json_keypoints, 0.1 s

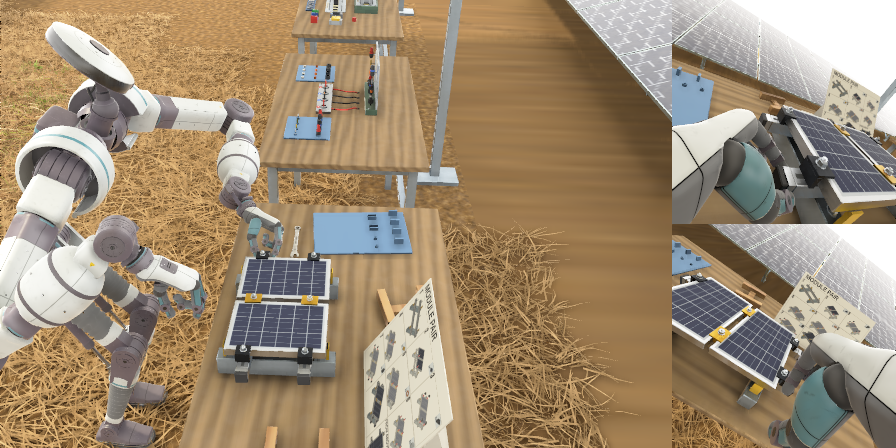R 442 -528 216, 0 -1 -100, 100 -1 0, 23, tips 21 28 153, 22 89 155, 9 54 93. L 582 -115 74, 0 -86 -51, -100 2 -3, 11, tips 17 -37 152, 24 -80 155, 9 -56 78. Base. Camera 799 -1634 1232, 0 83 -56, 100 2 2
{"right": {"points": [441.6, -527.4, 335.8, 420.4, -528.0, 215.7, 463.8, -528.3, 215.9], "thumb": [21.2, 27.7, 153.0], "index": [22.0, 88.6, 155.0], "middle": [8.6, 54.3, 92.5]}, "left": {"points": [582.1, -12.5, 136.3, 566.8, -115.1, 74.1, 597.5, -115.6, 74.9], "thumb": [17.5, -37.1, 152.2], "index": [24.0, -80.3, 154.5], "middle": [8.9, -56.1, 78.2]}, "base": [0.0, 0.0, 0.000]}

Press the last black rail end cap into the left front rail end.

{"right": {"points": [442.9, -531.4, 333.2, 421.6, -531.5, 213.1, 465.1, -531.8, 213.3], "thumb": [21.1, 27.9, 153.0], "index": [21.8, 88.6, 155.0], "middle": [8.6, 54.5, 92.2]}, "left": {"points": [582.4, -26.1, 134.1, 572.3, -128.9, 72.2, 592.3, -129.4, 72.9], "thumb": [25.9, -76.1, 136.6], "index": [30.1, -41.3, 137.4], "middle": [8.9, -56.2, 78.1]}, "base": [0.1, -0.3, -0.001]}
